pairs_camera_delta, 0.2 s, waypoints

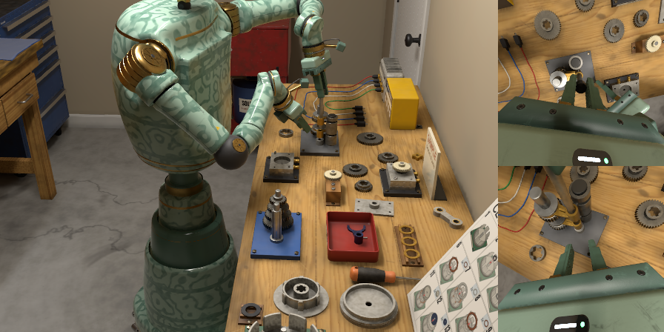R 172 -125 1871, 54 54 64, 49 42 -76, 29. L 230 -229 1851, 24 90 35, -51 43 -74, 18. Base. Camera 893, -2 -88 -48

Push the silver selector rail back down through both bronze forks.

R: position x=+0 y=+0 z=+0 | L: position x=+1 y=+4 z=+2 grip=-18 | base forward=+0 left=+0 turn_left=+0.0
